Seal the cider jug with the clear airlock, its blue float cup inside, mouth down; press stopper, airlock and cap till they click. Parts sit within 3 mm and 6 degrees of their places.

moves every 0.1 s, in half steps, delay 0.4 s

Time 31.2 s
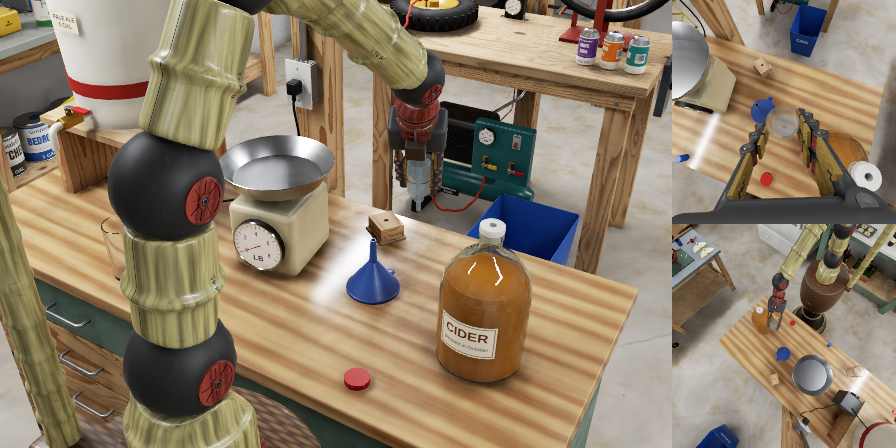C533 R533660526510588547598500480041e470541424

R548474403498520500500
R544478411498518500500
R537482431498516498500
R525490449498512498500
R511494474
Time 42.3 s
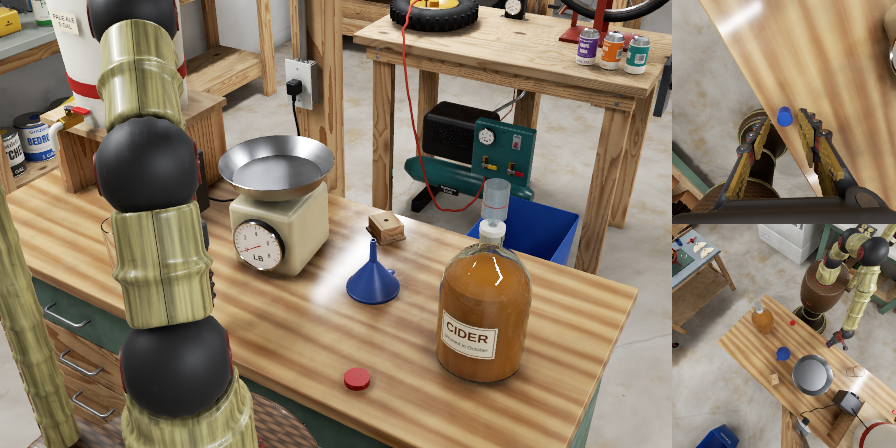C533 R422730527500600499584500554044e434570474

hold
R500496498500500500480
hold
hold
hold
hold
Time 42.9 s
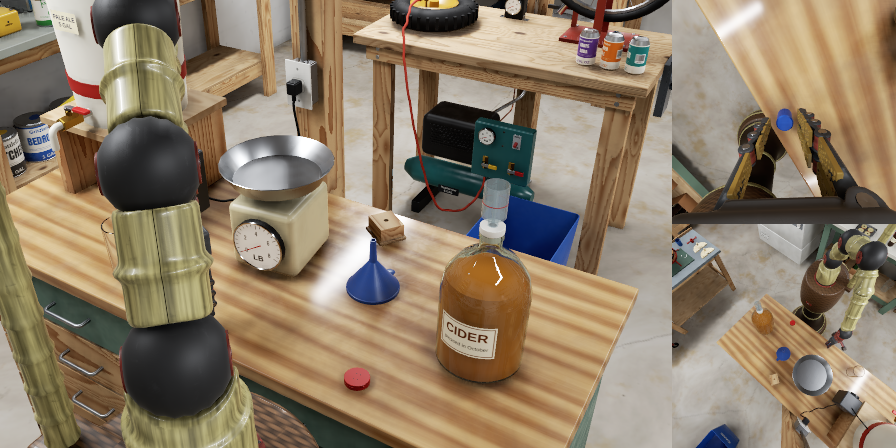C533 R422731527500600500584500554044e434571475

hold
hold
hold
R500494498
R502478494500500500496
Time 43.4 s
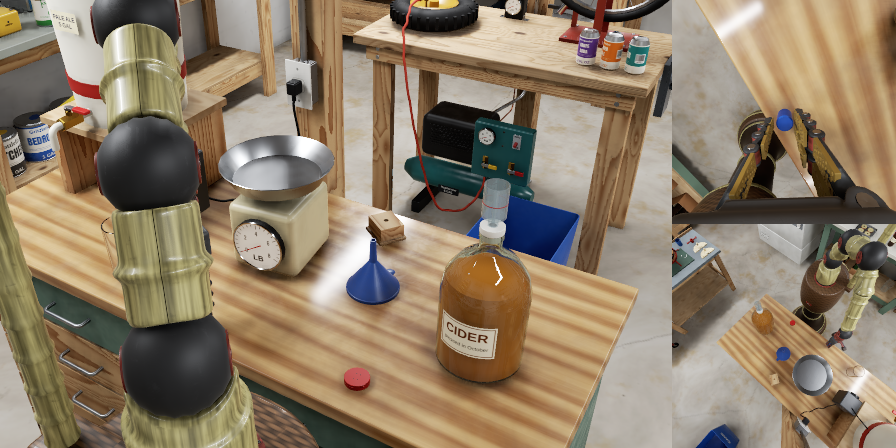C533 R422731527500600500584500554027e434571475

R508456490500502500500
R526430477500504500500
R541414467500508500500
R553406461500510500500
R559406459500512500500
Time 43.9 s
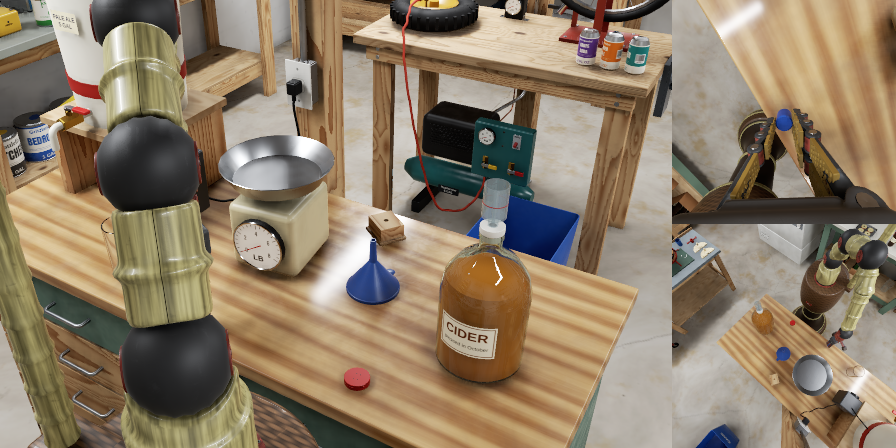C533 R423726526500600500585500553026e435568472

R563406463498514500500
R565408465498514498500
R569410465498516498500
R573414465498518498500
R577416466498520500500
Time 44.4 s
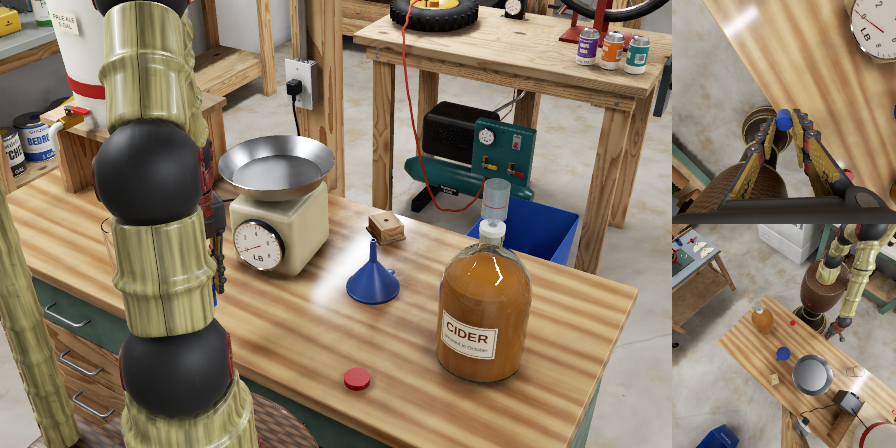C533 R437703517499600501590501545026e444553452

R581418468498520498500
R585420470498522498500
R587422472498524498500
R589426474498526498500
R591428474500526498500
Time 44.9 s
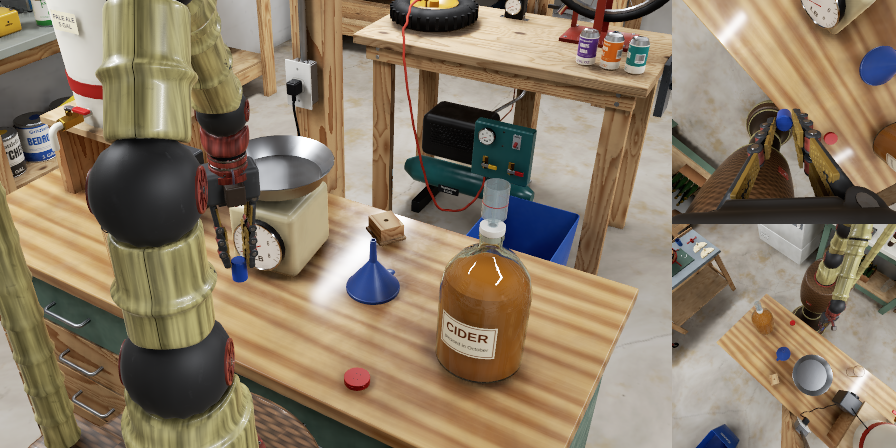C533 R454683509499600501595501531026e452543431

R596432476500526498500
R598434476498526498500
R602438478498526498500
R604440480498526498500
R604444482500526498500
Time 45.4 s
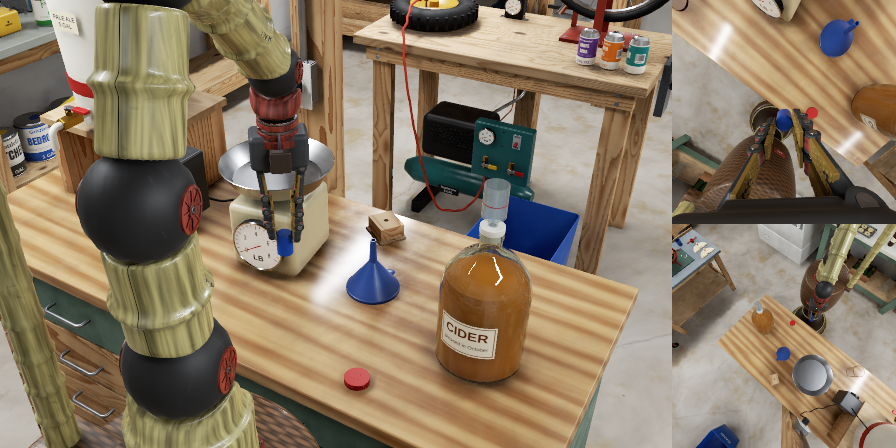C533 R477665503499600501600501509026e455539417

R606446484498526498500
R608450484498526498500
R610452486498526498500
R610454486500524498500
R612456488500522498500
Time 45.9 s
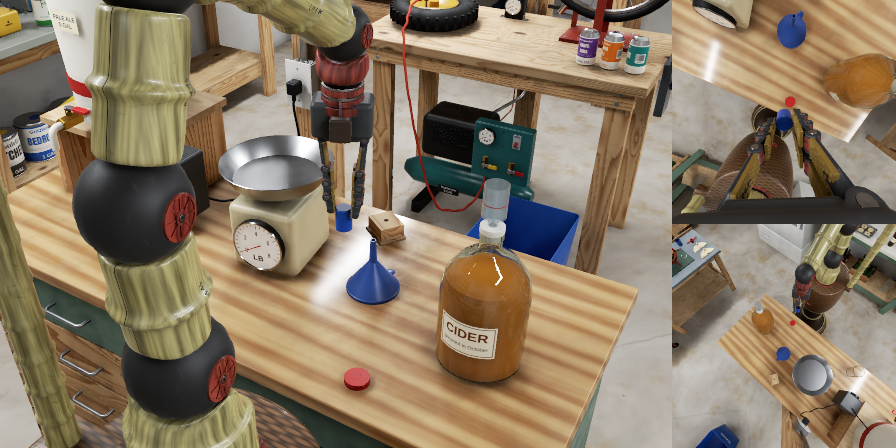C533 R503651498499600501599501486026e457538414

R612458490500520498500
R612464490500520498500
R608468492500518498500
R600470492500516498500
R578476494500512498500
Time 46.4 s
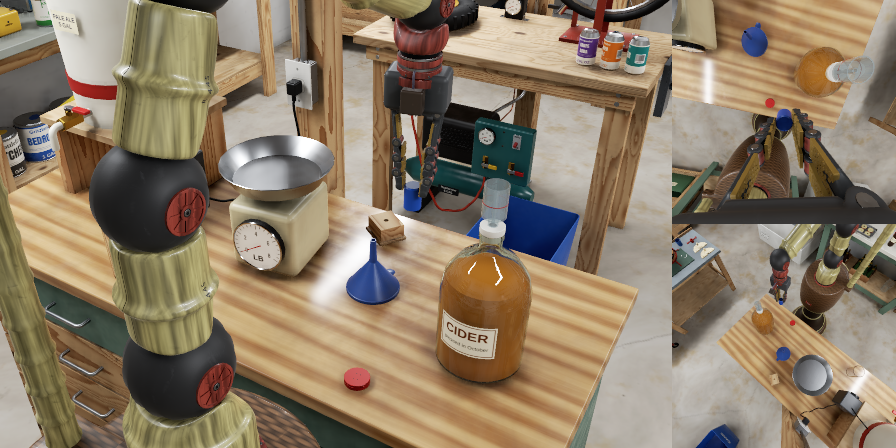C533 R531640496499600501594501466026e466539419

R552484495500508498500
R524490496
R506494498500502498500
hold
hold
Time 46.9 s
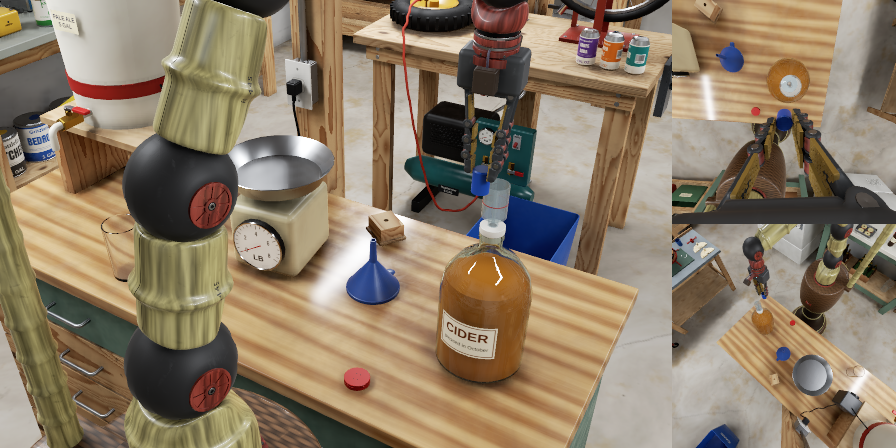C533 R554634494499600501589501455026e477542425

hold
hold
hold
hold
hold
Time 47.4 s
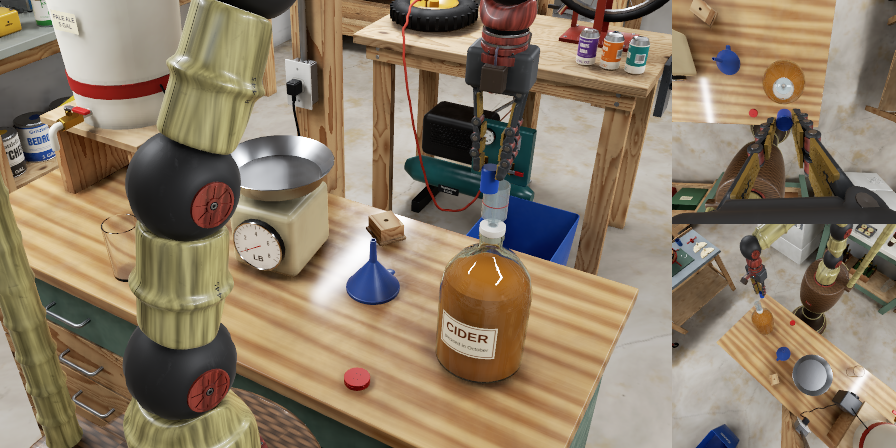C533 R554633494500600501589500454026e477542425

hold
R506496512
R513498528
R521500542500498500500
R525502548
R519510536
R508518520
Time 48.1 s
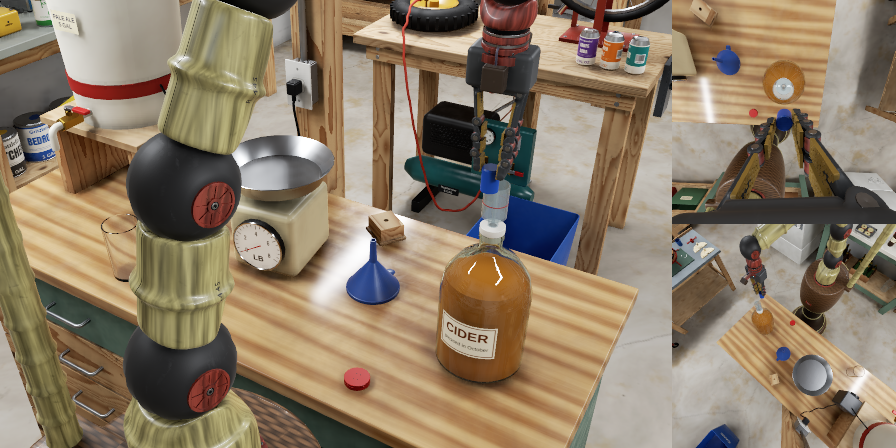C533 R555633496500600501589501454026e479543427

R500520504
R498520498
R498522498
R498526498
R500526500
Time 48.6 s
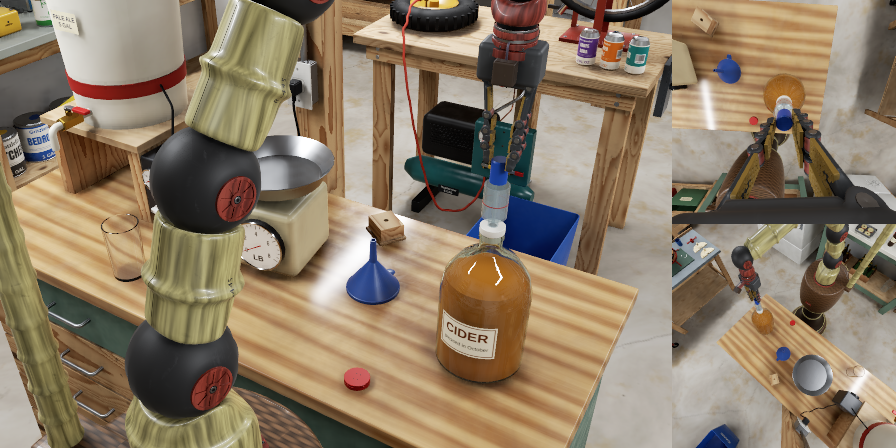C533 R560637505499600500589501455026e484546433

R500522498
R498510498
hold
hold
hold
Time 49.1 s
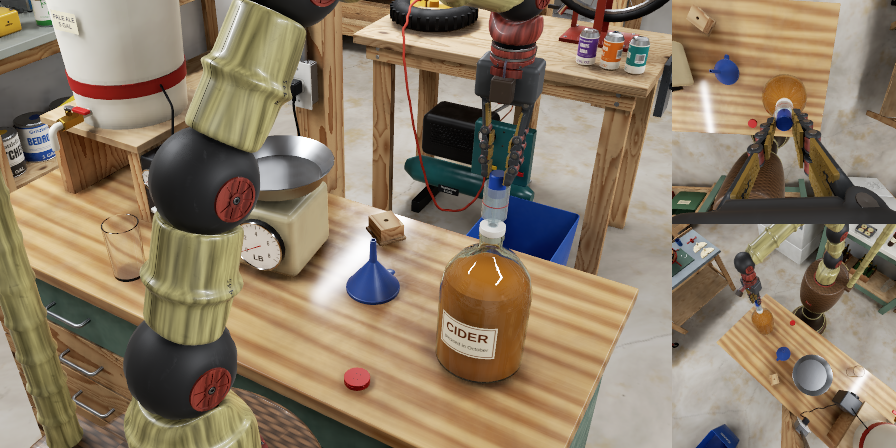C533 R560644505500600501589501455026e486547435

R498498498500500500524
hold
hold
hold
hold
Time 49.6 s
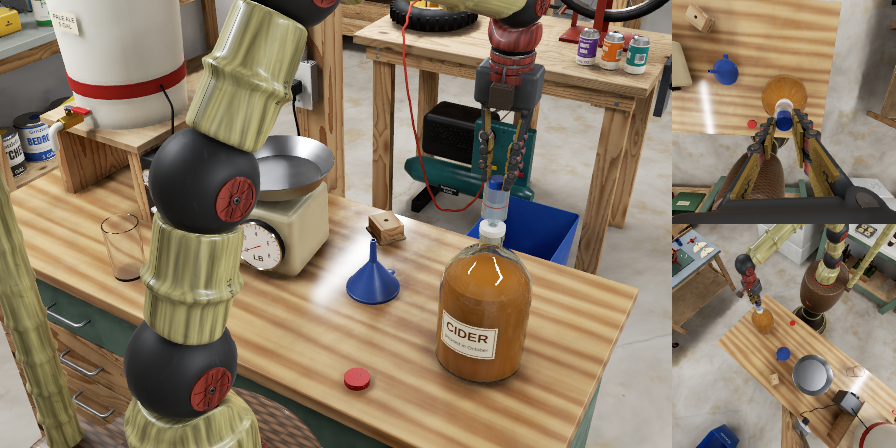C533 R560645505500600501589500455026e486547435

hold
hold
R500496498
hold
hold
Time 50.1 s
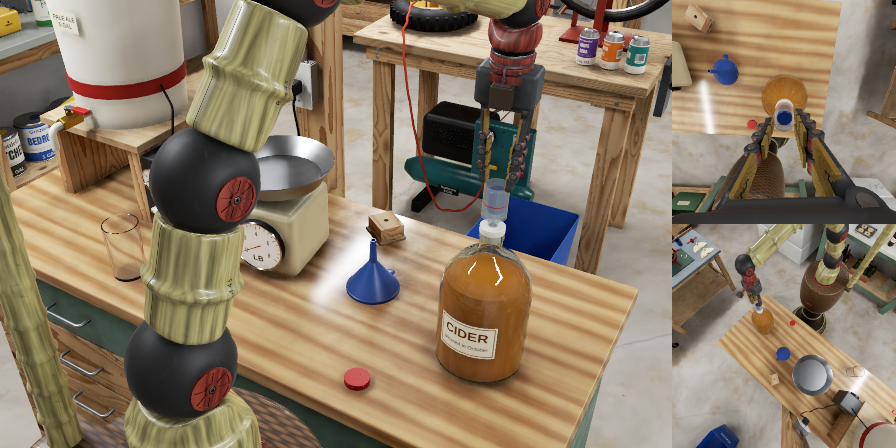C533 R560645505500600501589501455045e486547435

hold
hold
hold
hold
R492478496500500500524
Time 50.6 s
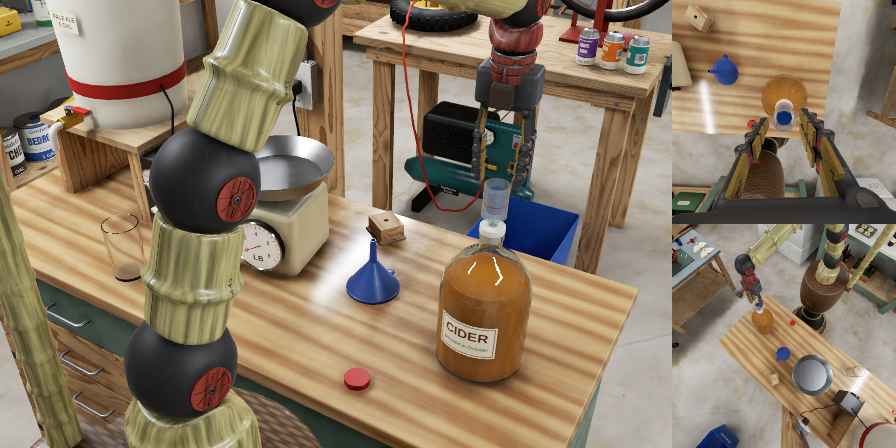C533 R560645505500600501589501455050e486547435

R482458494502498500500
R454442485504496498500
R423448474504492498500
R399466468504490498500
R391494466504488498500
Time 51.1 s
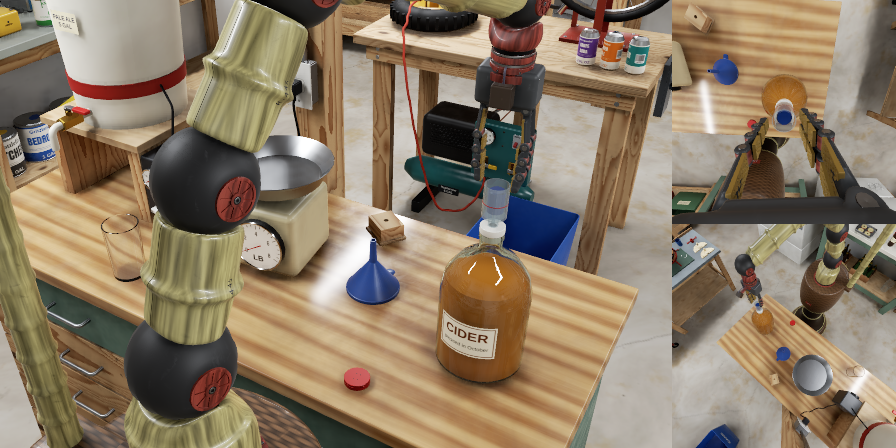C533 R560642505500600501589501455050e484546433

R397530470504488498500
R409556474504488500500
R424578478504488500500
R434588479504490500500
R442598479502492502500
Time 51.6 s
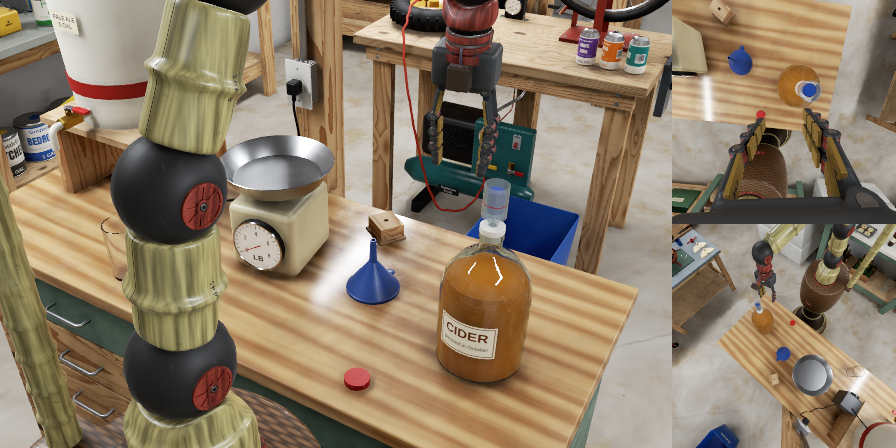C533 R538635498502600505593500462069e466539419

R450602481502492502500
R458604483502492500500
R462606485502494500500e519510530
R464606487502494500500e525512542
R468608489502494500500e531518549
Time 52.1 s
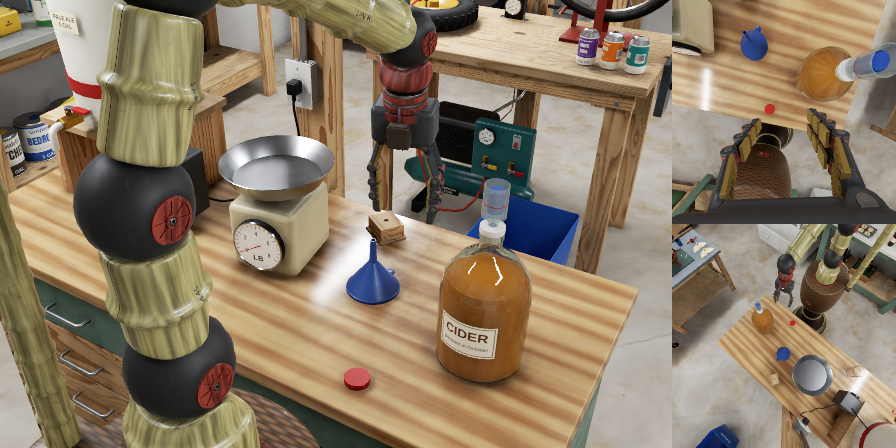C533 R519658494502600508596500471074e461539415

R472610489502494500500e535526555
R474610489502496500500e535532563
R476610488502496500500e541534569
R476610490502496500500
R480606490502496500500
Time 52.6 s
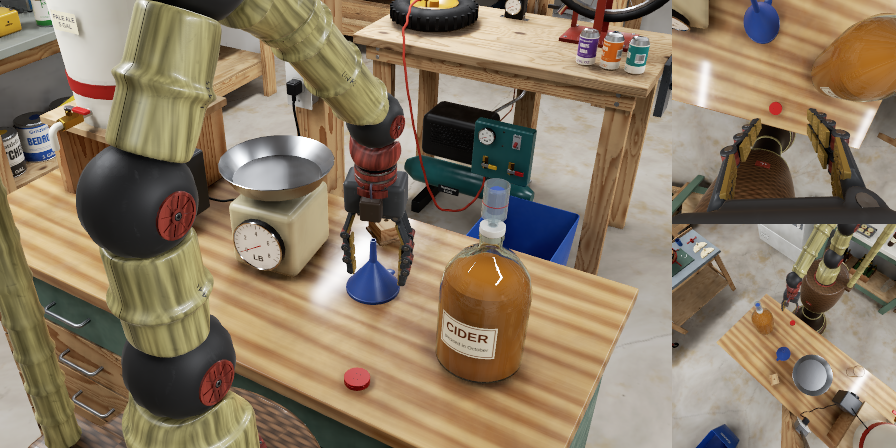C533 R509689491502600509597500477074e467543426

R482598492502496500500
R488574494
R492550496502498498500
R498524496
hold
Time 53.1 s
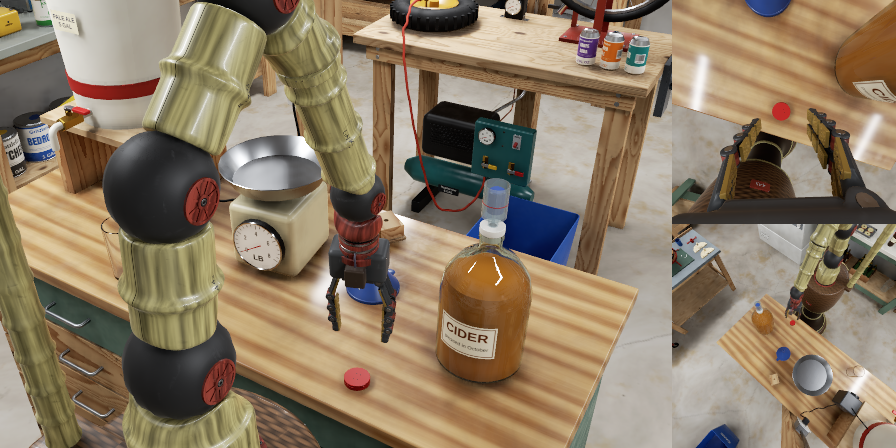C533 R503715489502600509598500481074e477554444

hold
hold
hold
hold
hold
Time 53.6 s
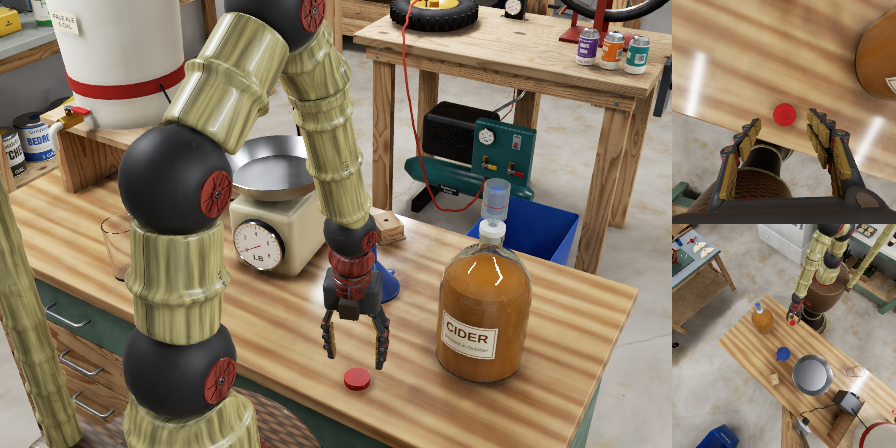C533 R502725489502599510598499482074e480559448

R502496498
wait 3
R500512498500500500490
R500528498
R502546498
R502552498
R500548496502502500500
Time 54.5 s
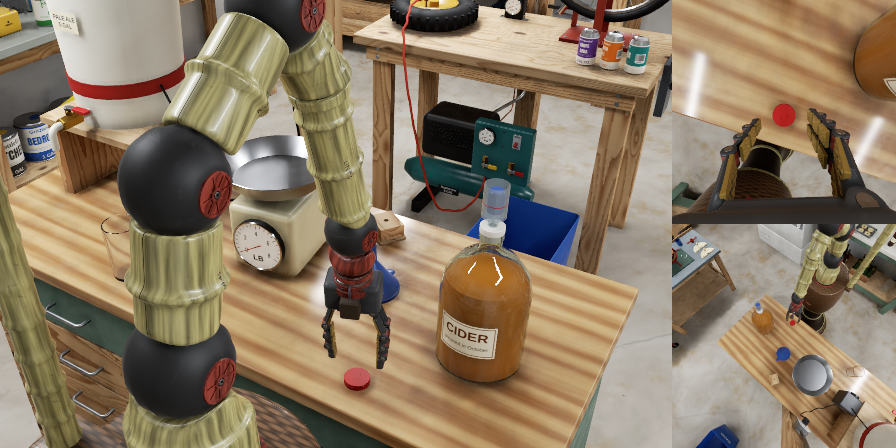C533 R502726489502599510598499482074e480559449

R500532496
R502512496502500500500
R500502496
hold
hold
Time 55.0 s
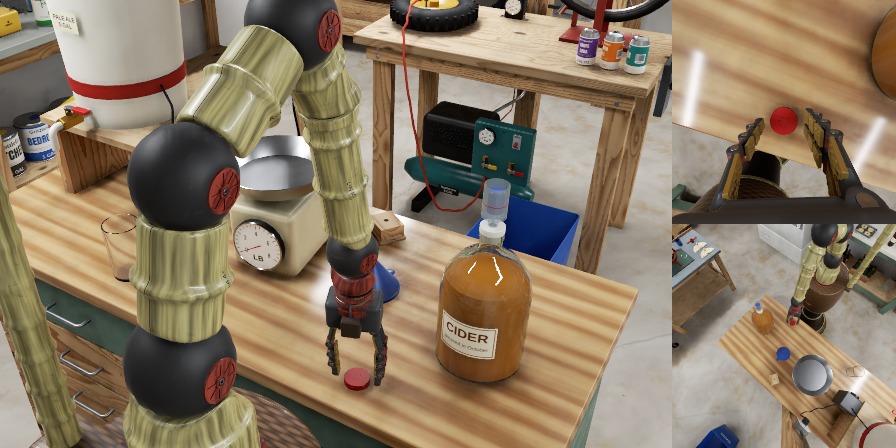C533 R502738489502599510598500481064e484569455

R502496498500500500474
hold
hold
hold
hold
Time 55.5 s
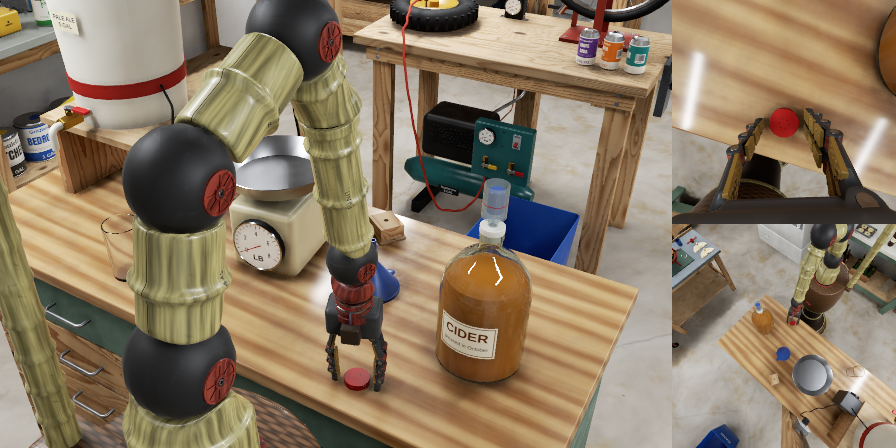C533 R502739489502599510598500482064e484569455

R500498498
hold
hold
hold
hold
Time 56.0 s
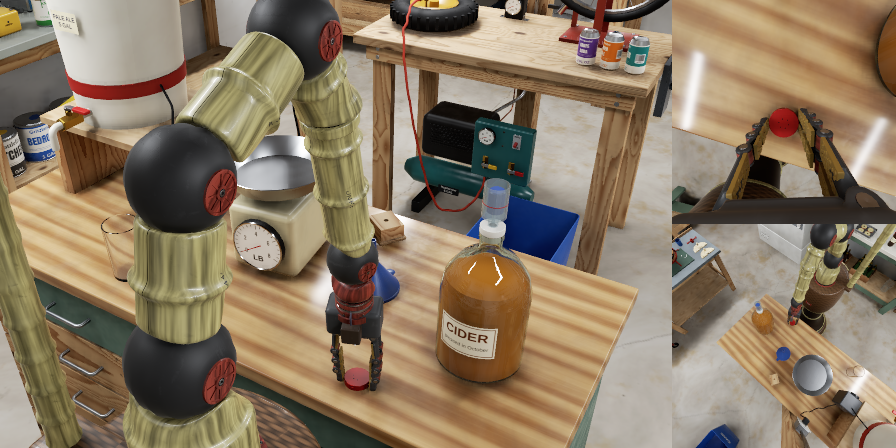C533 R502738489502599510598500482047e484569455

R500494496
R500478496
R502454498500500500490
R508424498500502500500
R512404498
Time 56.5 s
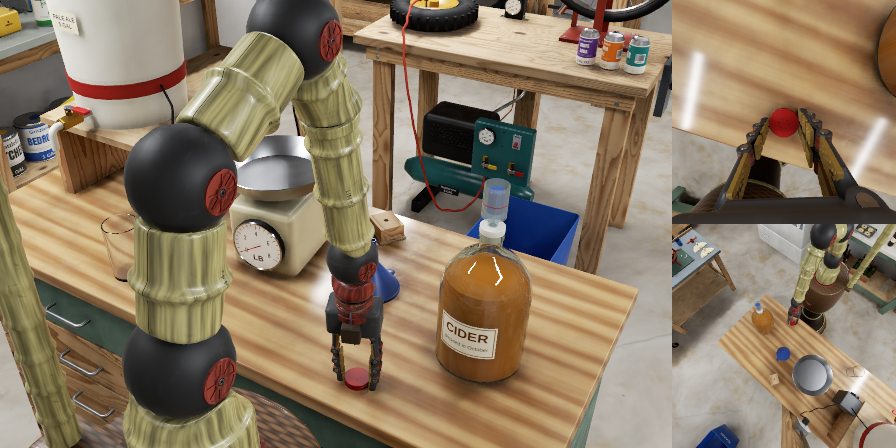C533 R502738489502599510598500482046e484569455

R516390498502504500500
R518384498
R520380498500504500500
R524382500500504502500
R524382500500506502500
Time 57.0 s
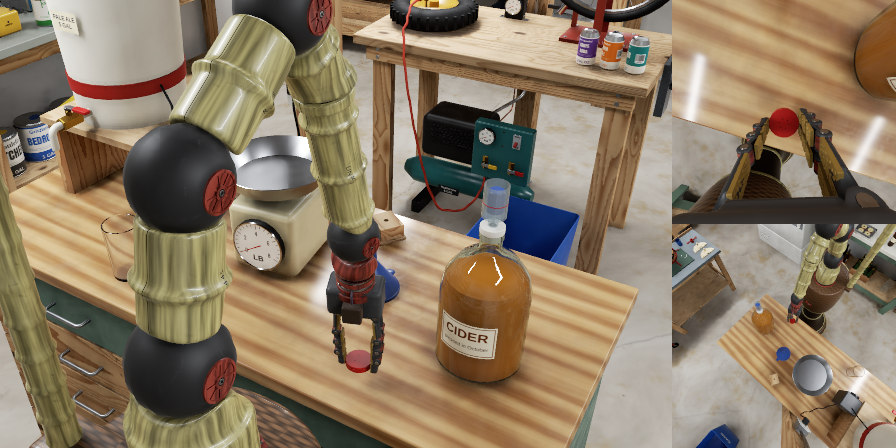C533 R504722489502599511598500481046e478555445

R526382501500506500500
R528382499500506500500
R530384499502506500500
R534384501502506500500
R538384501502506500500
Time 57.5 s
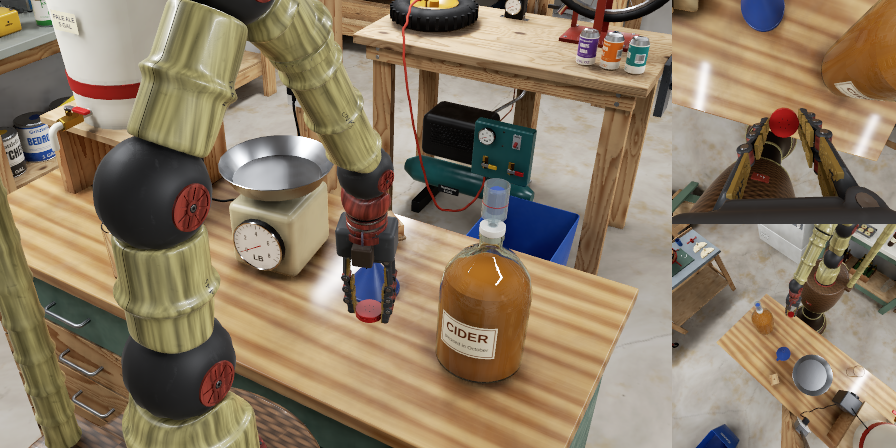C533 R510689489503599512597500476046e467542424

R542386501502506500500
R548390501504508498500
R556394503506510498500
R564400503506510498500
R578416504508512498500
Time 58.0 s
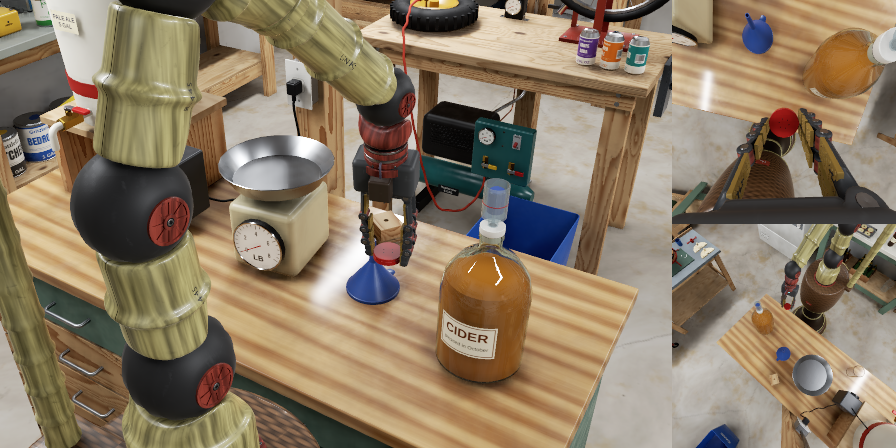C533 R517663490504599514596500471046e458537411

R592436506508512496500
R602470506510512494500
R598500506510512494500
R576518502508510496500
R548518501506506496500
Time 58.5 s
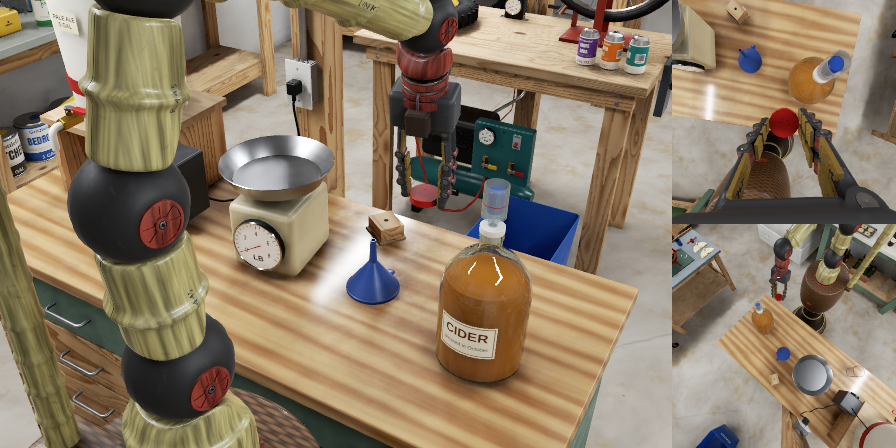C533 R534639491507598519593501462046e459536409

R522510500504504496500
hold
hold
hold
hold
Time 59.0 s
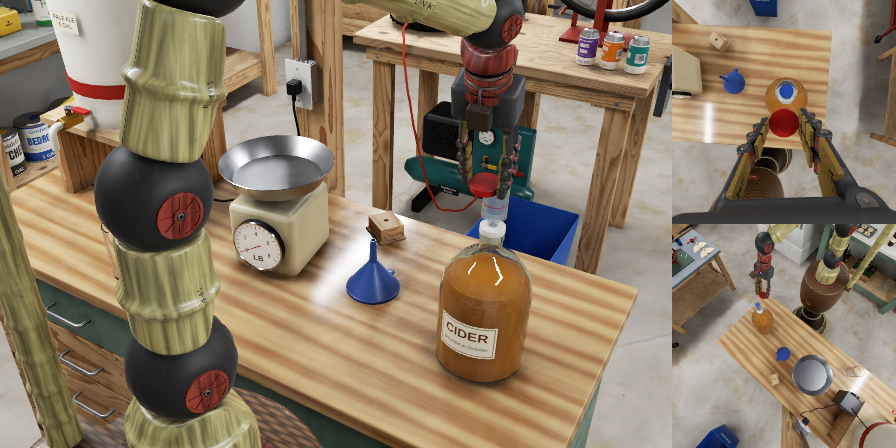C533 R554640492511596524590501455046e467538414

hold
hold
hold
hold
hold
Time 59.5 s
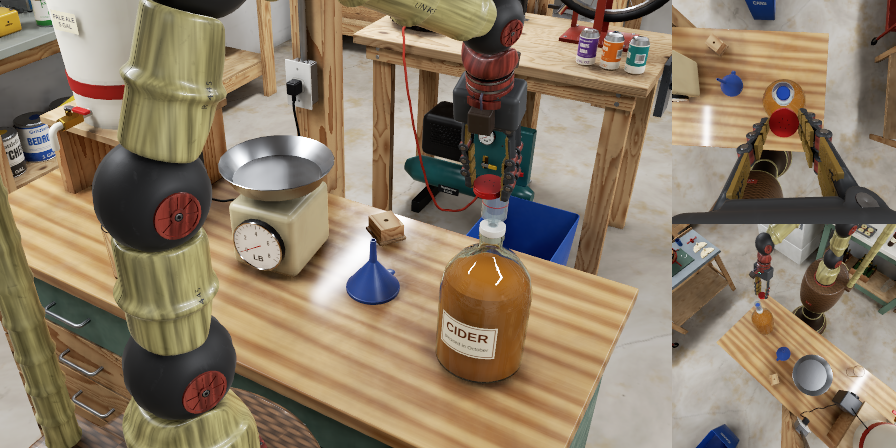C533 R554640492512596525589500455046e467538414

hold
R496496496
hold
hold
hold
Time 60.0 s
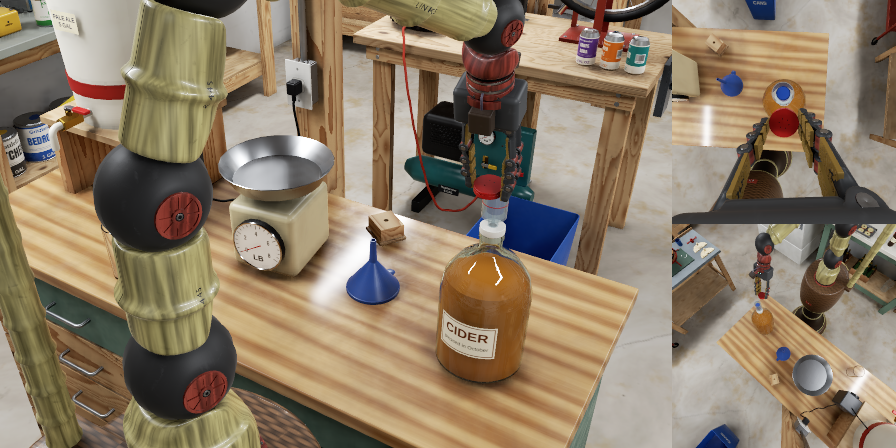C533 R554640492512596525589500455046e467538414

hold
R504500510
R510502524
R517506536
R521508542
R519506536
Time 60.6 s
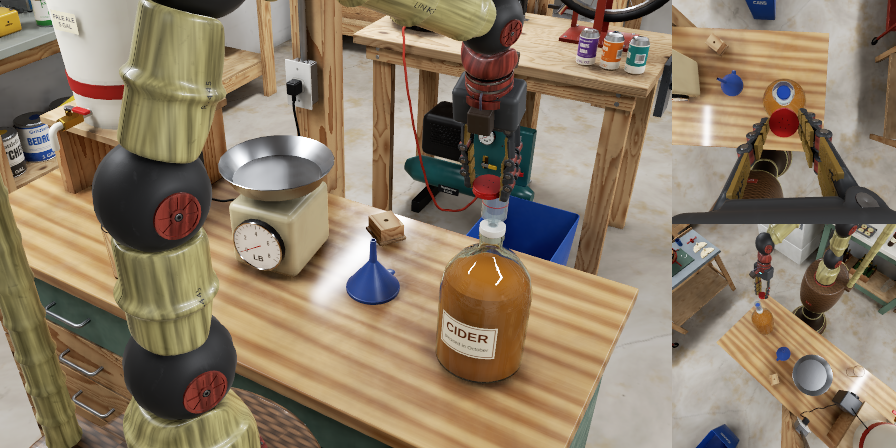C533 R554640492512596525589500455046e467538415

R513502526
R504502512
R500504502
R500506498
R500504500
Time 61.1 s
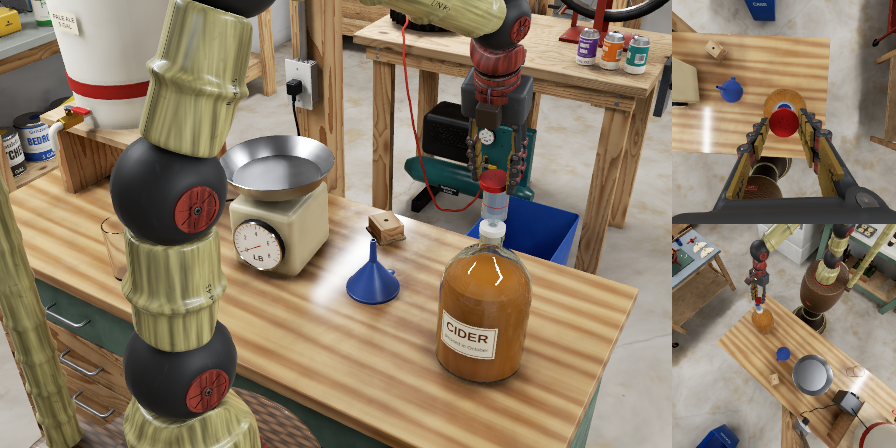C533 R559643502512596524589500455046e474540421

R500504502
R500502502500500500512
hold
hold
hold
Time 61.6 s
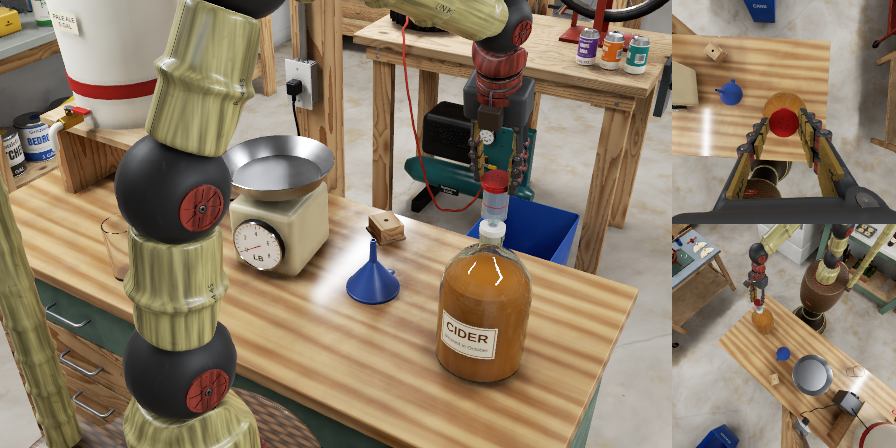C533 R559645503512596525589500455046e475541422

hold
hold
hold
hold
R500496498
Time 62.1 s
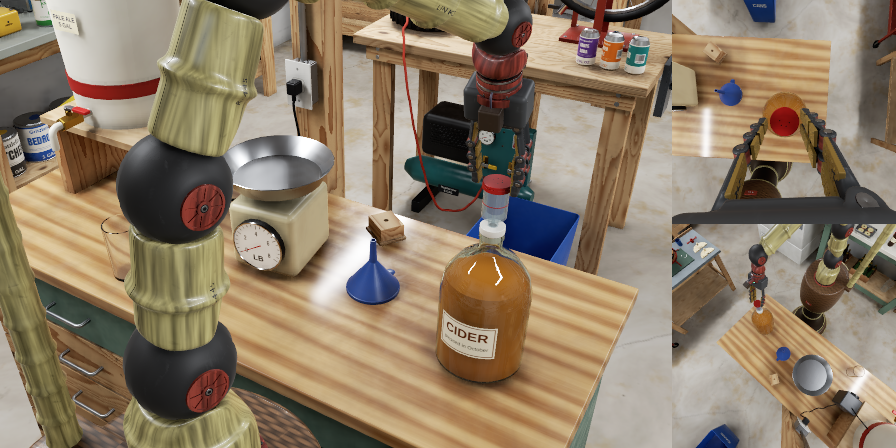C533 R559645504512596524589500455058e475541423

hold
hold
R498480498
R498468500500500500460
R498470504498500500460
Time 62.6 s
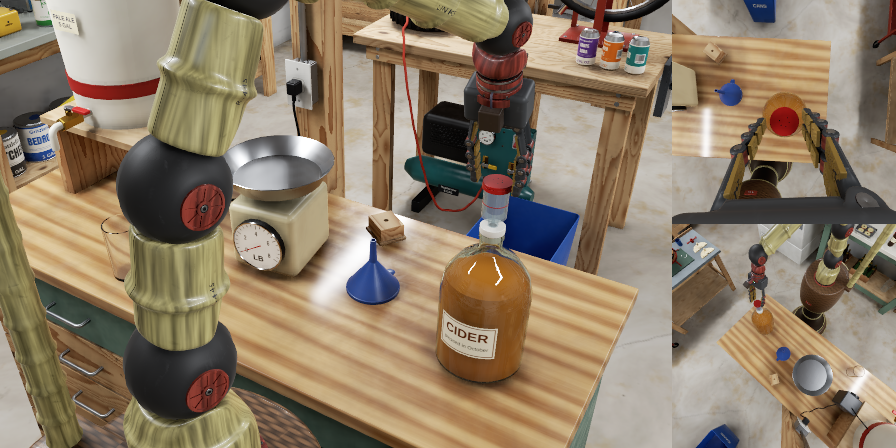C533 R559645504512596525589500455058e475541423

R500488510496500502460
R502498516494500502500
R504500518494500504500
R502498516494500502500
R500496514496498502500
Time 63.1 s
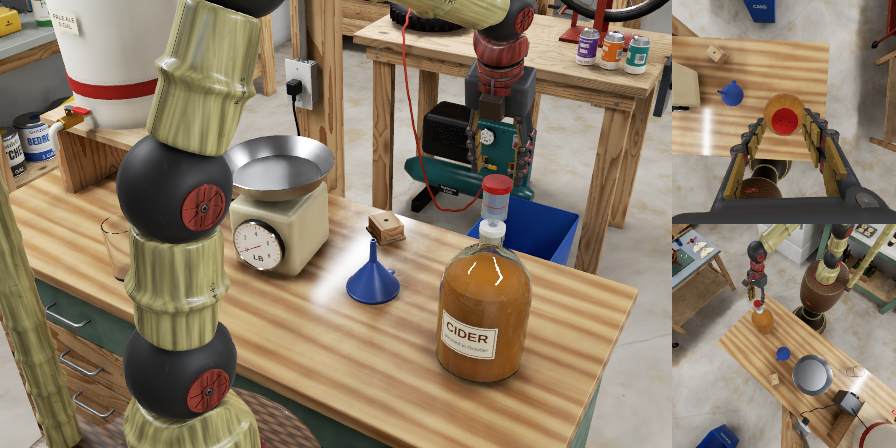C533 R559640505512597523589500455058e475541423

hold
R498496500500500500500
R500504496500500500460
R500510498500500500460
R500514500500500500465
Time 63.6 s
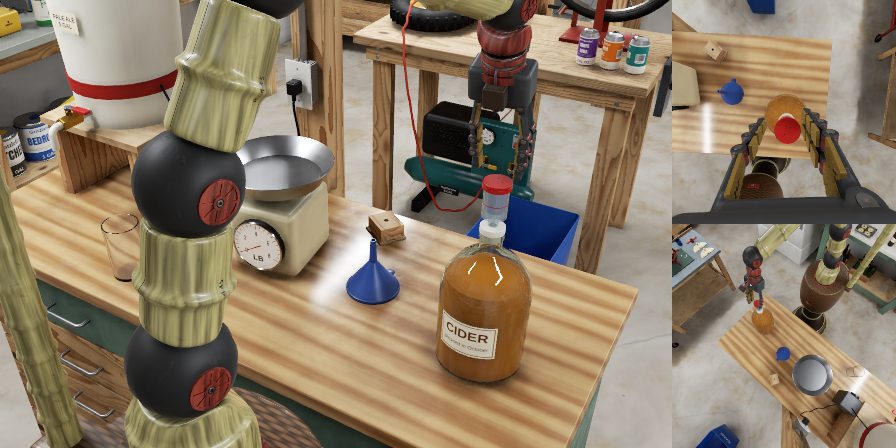C533 R560641509509598519589500455052e479543427

R498512500
R498506496
R496504496
hold
hold
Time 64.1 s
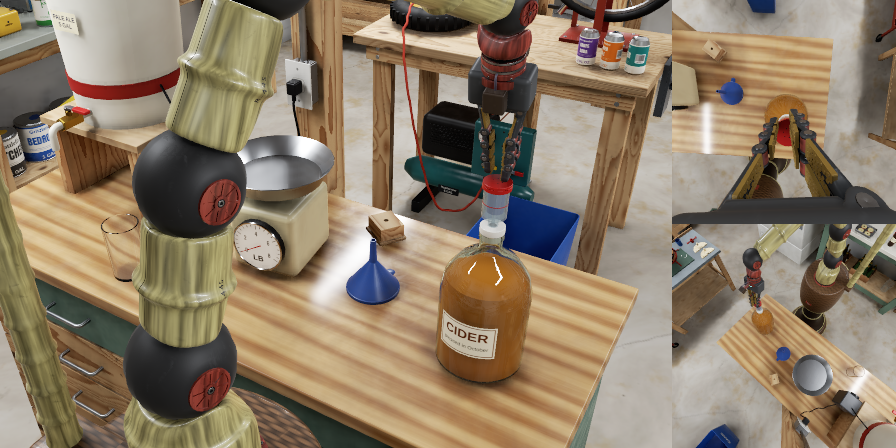C533 R561643509510598519589500455005e480543428

hold
hold
R498504498
R498510498
R498514498
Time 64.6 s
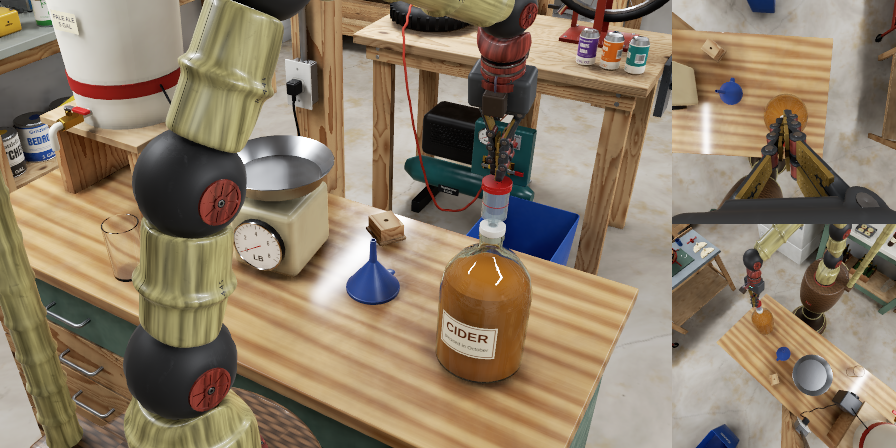C533 R561644509510598519589500455000e480543428

R498518498
R498522498
R498526498
hold
hold
hold
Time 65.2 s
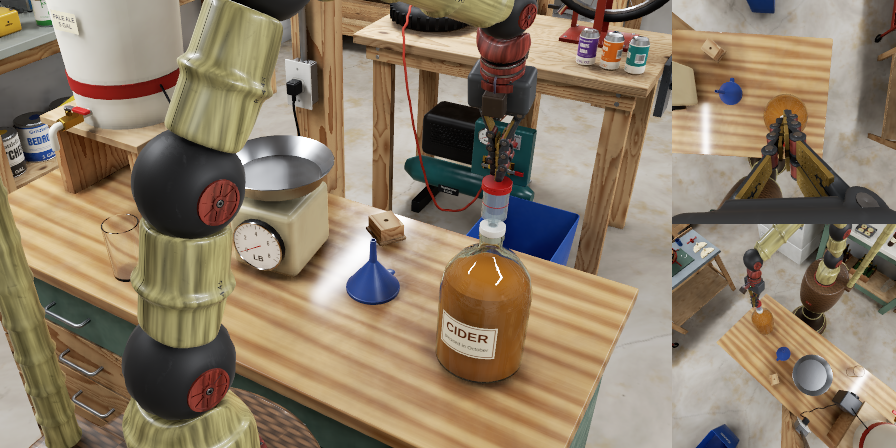C533 R561644509510598519589499455000e480543429

R496520498
R496516498
R496510498
R496506498
R496502498
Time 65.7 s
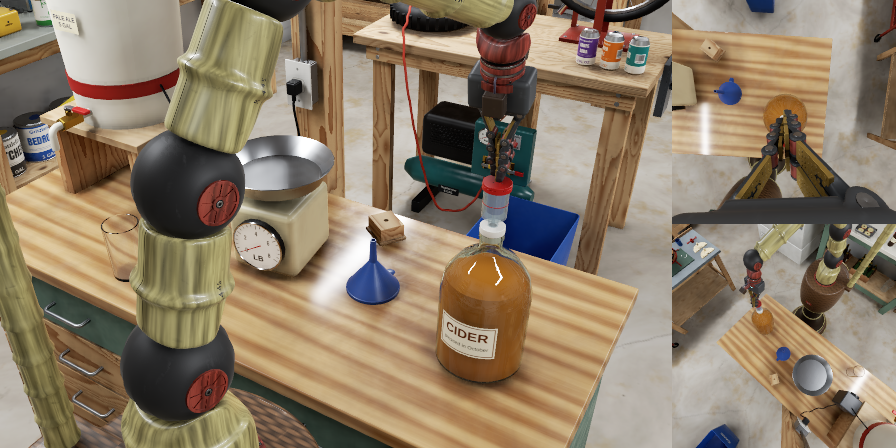C533 R561644509510598518589499455000e480544429

R496496498502500500540
R496488496506500498540
R496480492510500496540
R494480484518500492540
R492486480526500489540
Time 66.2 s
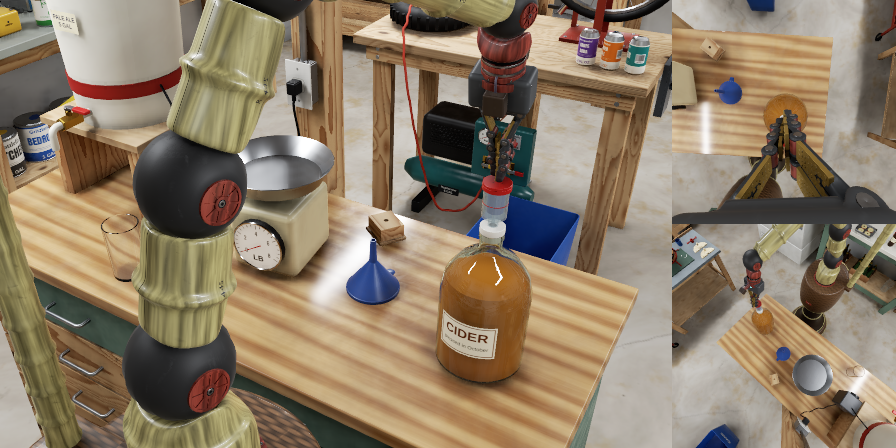C533 R561644509510598518589499455000e480543429

R492492480530500487540
R494492482530500485540
R494494482530500485534
R496494484530500485500
R496494484524500488500
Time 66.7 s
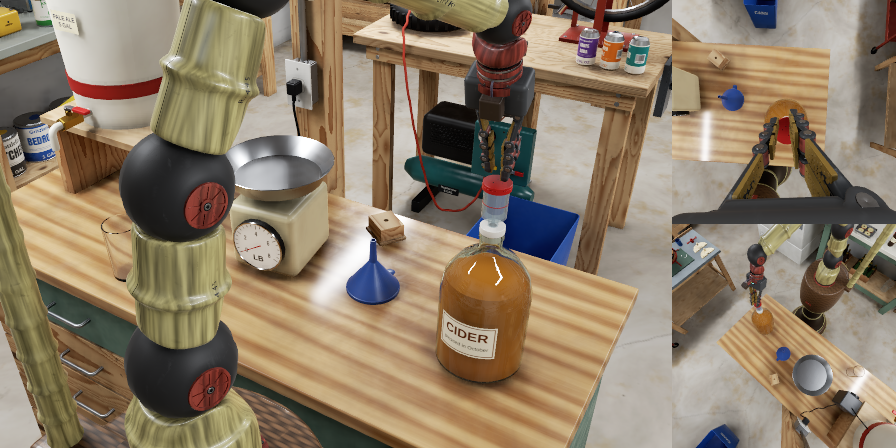C533 R560641506517592534589500455030e472540419

R496494486518500492500
R498496492510500496500
R500500496
R500514498
R498532498
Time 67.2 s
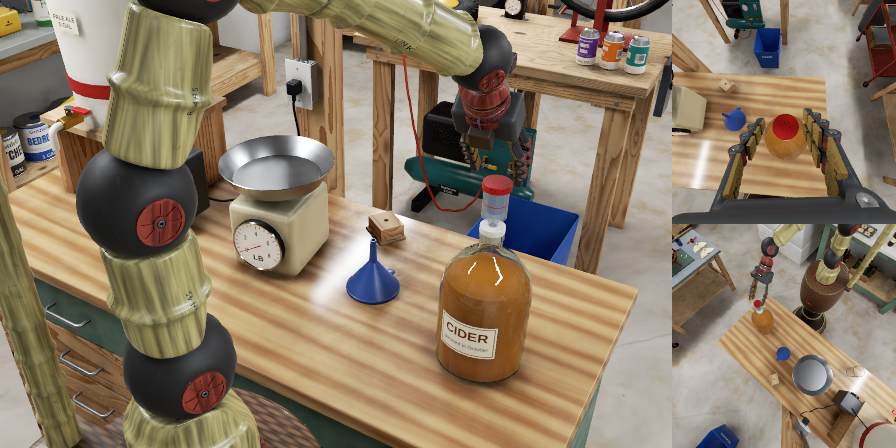C533 R559640503526581553589500455064e463538410

R498556498
R498568498500500500492
R498574496
R498568496
R498552496
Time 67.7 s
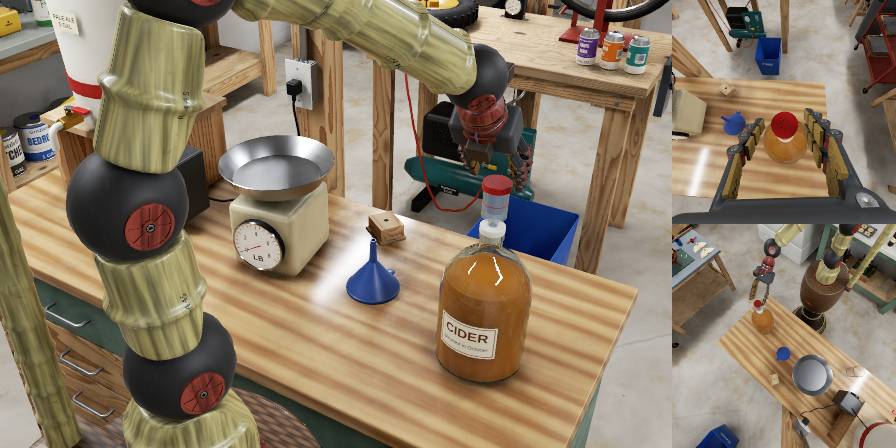C533 R559645502527579555590500455064e465540412

R498534498
R498514498
hold
hold
R500498498500500498478
